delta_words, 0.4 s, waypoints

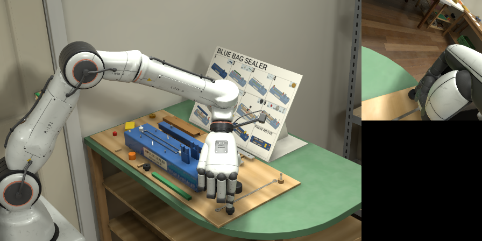R 83 909 1322, 0 100 -2, -13 -2 -99, 0, tips 33 65 117, 24 74 178, 9 62 106, -14 56 100, -32 55 87. Base. Camera 960, -2 44 90, 100 5 0

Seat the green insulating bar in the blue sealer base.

R left 8 up 23 away 8 tipaway 0t498498497i501495499m500500500r500501494l500500498 B500500500
